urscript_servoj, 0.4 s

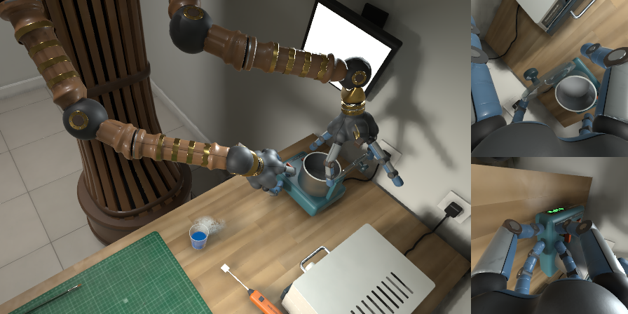R joints 4 44 -64 61 74 -54 -9, 702 266 864, 0 71 -71, 71 50 50, 38, tips 0 -29 179, 29 0 179, 0 29 179, -29 0 179. L joints -30 78 94 80 -61 -71 35, 882 348 1028, 37 0 -93, 0 -100 0, 159, tips 0 89 179, 145 0 158, 0 -90 179, -145 0 158. Torso joints 465. Camera 1150 -360 1762, -49 45 -74, 61 79 8
servoj([0.0618, 0.7723, -1.1239, 1.0626, 1.2961, -0.9355, -0.1651]) # right
rq_move(205) # right
set_thumb([0.000, -0.029, 0.179]) # right
set_index([0.029, 0.000, 0.179]) # right
set_middle([0.000, 0.029, 0.179]) # right
set_ring([-0.029, 0.000, 0.179]) # right
servoj([-0.5250, 1.3559, 1.6353, 1.3883, -1.0568, -1.2356, 0.6182]) # left
rq_move(47) # left
set_thumb([0.000, 0.089, 0.179]) # left
set_index([0.145, 0.000, 0.158]) # left
set_middle([0.000, -0.090, 0.179]) # left
set_ring([-0.145, 0.000, 0.158]) # left
set_torso([0.465])

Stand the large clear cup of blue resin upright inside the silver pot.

servoj([0.0862, 0.7684, -1.1277, 1.0949, 1.2853, -0.9529, -0.1520]) # right
rq_move(204) # right
servoj([-0.5412, 1.3612, 1.6327, 1.4266, -1.0545, -1.2520, 0.6012]) # left
rq_move(69) # left
set_thumb([0.000, 0.078, 0.179]) # left
set_index([0.146, 0.000, 0.158]) # left
set_middle([0.000, -0.080, 0.179]) # left
set_ring([-0.146, 0.000, 0.158]) # left
